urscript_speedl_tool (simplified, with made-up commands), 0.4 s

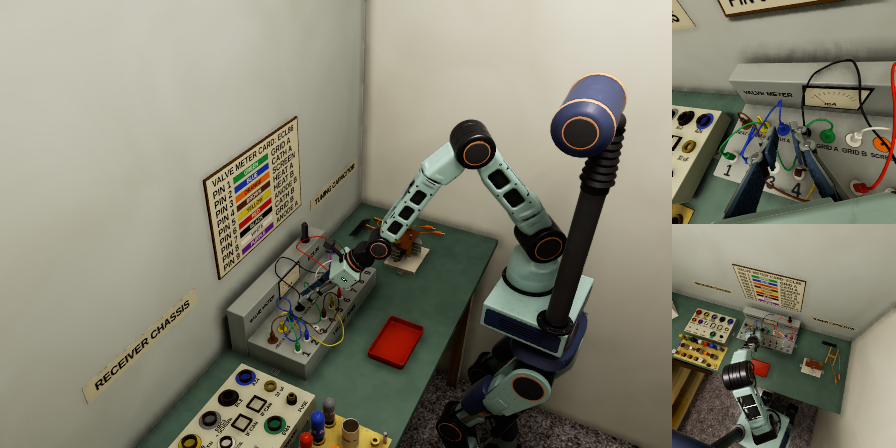R -87 1071 1209, -71 70 6, 8 -1 100, 23. Base. Camera 1226, 0 56 83, 100 0 0

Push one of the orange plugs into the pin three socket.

speedl(in_tool([-0.033, 0.149, -0.165, -0.14, -0.58, -0.08]), a=5)
rq_move(213)
set_base([0.000, 0.000, 0.000])
